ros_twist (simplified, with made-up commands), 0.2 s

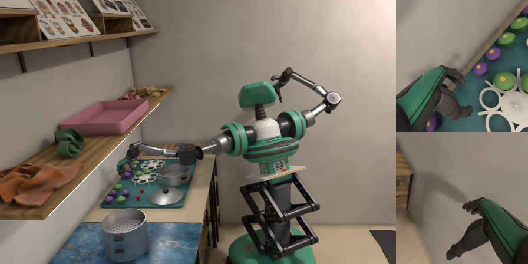R 418 -325 344, 1 0 -100, 100 0 1, 96, tips 15 -12 123, 21 106 124, 4 106 125, -13 107 122, -28 104 102. L 388 768 67, 0 0 -100, -75 -66 0, 54, tips 15 -12 125, 24 -81 126, 7 -81 126, -10 -40 65, -22 -40 58. Base. Camera -1439 1052 885, 88 -36 -31, -41 -91 -8

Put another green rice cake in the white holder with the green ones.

right_twist: {linear: {x: 0.000, y: 0.000, z: 0.000}, angular: {x: 0.00, y: 0.00, z: 0.00}}
right_gripper: {position: 0.096}
right_thumb: {thumb_x: 0.000, thumb_y: 0.000, thumb_z: 0.000}
right_index: {index_x: 0.000, index_y: 0.000, index_z: 0.000}
right_middle: {middle_x: 0.000, middle_y: 0.000, middle_z: 0.000}
right_ring: {ring_x: 0.000, ring_y: 0.000, ring_z: 0.000}
right_little: {little_x: 0.000, little_y: 0.000, little_z: 0.000}
left_twist: {linear: {x: -0.123, y: 0.172, z: -0.003}, angular: {x: -0.02, y: 0.00, z: 0.42}}
left_gripper: {position: 0.056}
left_thumb: {thumb_x: 0.000, thumb_y: 0.000, thumb_z: 0.000}
left_index: {index_x: 0.000, index_y: -0.005, index_z: 0.000}
left_middle: {middle_x: 0.000, middle_y: -0.006, middle_z: 0.000}
left_ring: {ring_x: 0.000, ring_y: 0.000, ring_z: 0.000}
left_little: {little_x: -0.001, little_y: 0.000, little_z: 0.008}
cmd_vel: {linear: {x: 0.000, y: 0.000}, angular: {z: 0.00}}
